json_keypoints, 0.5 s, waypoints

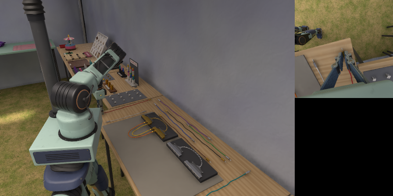R 23 576 20, 0 0 -100, -40 92 0, 8. Base. Camera 254 -689 791, 7 88 -47, 100 -8 -1
{"arm": {"points": [23.2, 576.7, 139.8, 28.8, 563.4, 19.9, 17.8, 589.1, 19.8]}, "base": [0.0, 0.0, 0.000]}

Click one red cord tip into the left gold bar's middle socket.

{"arm": {"points": [23.9, 576.6, 214.4, 23.9, 565.6, 94.5, 24.3, 585.6, 94.3]}}
